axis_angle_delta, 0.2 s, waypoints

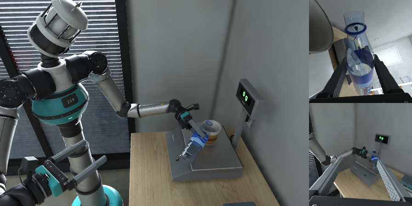R 407 -119 428, -5 100 -7, 100 4 -5, 80. L 538 319 232, 93 -34 -14, 2 -33 94, 55. Camera 812 -308 891, -54 61 -58, 75 66 0

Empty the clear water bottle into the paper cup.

right position: 0.0 0.0 0.0
left position: 0.0 -0.2 0.9; rotation: -1.00 -0.03 -0.01 12.0; gripper: 4.9
